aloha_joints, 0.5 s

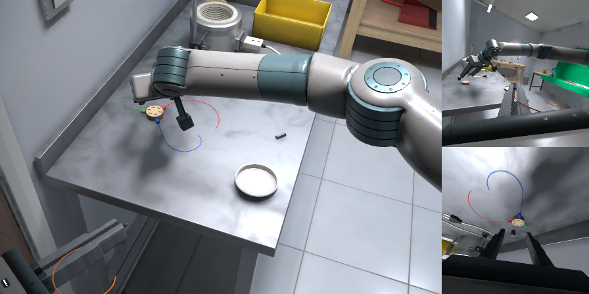R joints 90 1 -105 48 -119 57 69, 931 -23 67, 67 -8 -74, 13 99 0, 59. L joints 26 59 -34 112 144 -38 121, 561 176 154, 28 -96 0, -90 -26 34, 7. Torso joints 636. Camera 173 229 717, 61 -34 -71, -44 -90 6
[0.461, 1.034, -0.595, 1.960, 2.520, -0.663, 2.111, 0.06, 1.569, 0.020, -1.840, 0.830, -2.083, 0.988, 1.198, 0.46, 0.636]

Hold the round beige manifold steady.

[0.465, 1.036, -0.598, 1.961, 2.517, -0.663, 2.115, 0.00, 1.561, -0.003, -1.843, 0.794, -2.092, 0.980, 1.198, 0.46, 0.636]
